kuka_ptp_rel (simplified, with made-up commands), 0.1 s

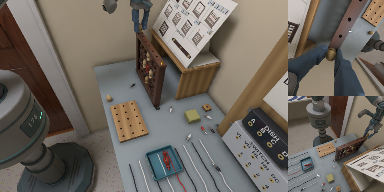R joints -35 51 57 -1 72 -83, 616 403 293, 0 -1 -100, -88 -48 0, 26. Torso joints 269. Camera 591 -421 690, 6 67 -74, 100 -5 4

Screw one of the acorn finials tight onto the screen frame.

PTP_REL {A1 0.12, A2 -0.01, A3 0.04, A4 0.56, A5 -0.22, A6 8.42}
GRIP(0.0)
